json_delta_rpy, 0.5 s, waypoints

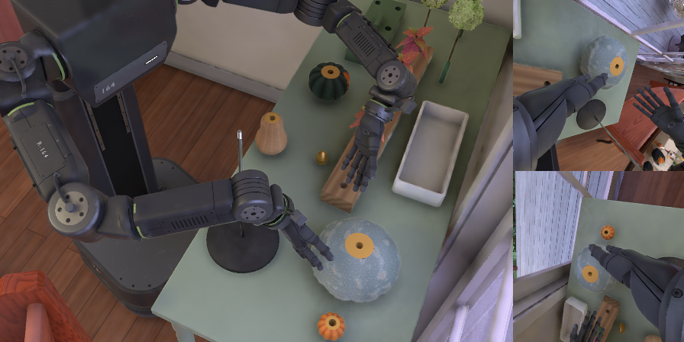R 656 36 243, 33 90 -30, 24 -39 -89, 39, tips 58 73 73, 28 120 81, 5 129 85, -20 124 78, -41 104 69. L 576 183 226, -15 -99 -5, -37 1 93, 41, tips 58 -73 73, 28 -121 80, 5 -132 82, -19 -123 80, -41 -103 71. Base. Camera 927 -446 1179, -40 42 -82, 72 70 0

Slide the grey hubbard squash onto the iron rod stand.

{"right": {"position": {"x": 0.4, "y": 0.8, "z": -0.4}, "grip": 0.49, "thumb": {"thumb_x": 0.1, "thumb_y": -0.3, "thumb_z": 0.5}, "index": {"index_x": 0.4, "index_y": 2.1, "index_z": -3.3}, "middle": {"middle_x": 0.1, "middle_y": 2.5, "middle_z": -3.7}, "ring": {"ring_x": 0.3, "ring_y": -0.4, "ring_z": 0.4}, "little": {"little_x": -0.1, "little_y": 0.3, "little_z": 0.6}}, "left": {"position": {"x": 0.4, "y": 0.9, "z": -0.4}, "thumb": {"thumb_x": -0.1, "thumb_y": 0.1, "thumb_z": 0.0}, "index": {"index_x": 0.7, "index_y": -1.2, "index_z": -2.4}, "middle": {"middle_x": 0.0, "middle_y": 0.3, "middle_z": 0.2}, "ring": {"ring_x": -0.3, "ring_y": -1.5, "ring_z": -1.3}, "little": {"little_x": 0.4, "little_y": -1.0, "little_z": -1.3}}, "base": {"forward": 33.9, "left": 115.0, "turn_left": -8.7}}
